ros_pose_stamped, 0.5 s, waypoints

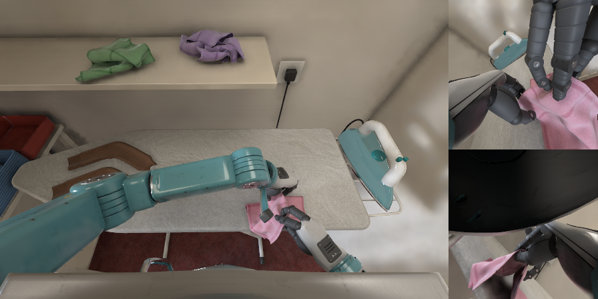R 254 -140 973, 63 41 -66, 55 36 75, 0, tips 14 38 125, 22 49 125, 2 48 126. L 336 -149 928, 0 0 -100, -42 91 0, 37, tips 15 -21 125, 21 -73 126, 4 -72 125. Base. Head 0 54. Camera 109 0 1463, 58 0 -81, 0 -100 0
right_pose: {position: {x: 0.2541, y: -0.1397, z: 0.9730}, orientation: {x: 0.433, y: 0.801, z: 0.364, w: 0.195}}
right_gripper: {position: 0.0000}
right_thumb: {thumb_x: 0.0138, thumb_y: 0.0381, thumb_z: 0.1252}
right_index: {index_x: 0.0218, index_y: 0.0489, index_z: 0.1252}
right_middle: {middle_x: 0.0024, middle_y: 0.0480, middle_z: 0.1257}
left_pose: {position: {x: 0.3360, y: -0.1493, z: 0.9275}, orientation: {x: 0.215, y: -0.977, z: 0.000, w: 0.000}}
left_gripper: {position: 0.0366}
left_thumb: {thumb_x: 0.0153, thumb_y: -0.0210, thumb_z: 0.1246}
left_index: {index_x: 0.0214, index_y: -0.0727, index_z: 0.1255}
left_middle: {middle_x: 0.0043, middle_y: -0.0725, middle_z: 0.1254}
base: {forward: 0.0000, left: 0.0000, turn_left: 0.000}
head: {pan: -0.001, tilt: 0.950}

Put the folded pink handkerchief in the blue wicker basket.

right_thumb: {thumb_x: 0.0190, thumb_y: 0.0729, thumb_z: 0.1078}
right_index: {index_x: 0.0178, index_y: 0.0270, index_z: 0.1138}
right_middle: {middle_x: 0.0049, middle_y: 0.0361, middle_z: 0.1184}
left_gripper: {position: 0.0194}
left_thumb: {thumb_x: 0.0154, thumb_y: -0.0294, thumb_z: 0.1247}
left_index: {index_x: 0.0214, index_y: -0.0617, index_z: 0.1256}
left_middle: {middle_x: 0.0043, middle_y: -0.0630, middle_z: 0.1254}
base: {forward: 0.0000, left: 0.0001, turn_left: 0.000}
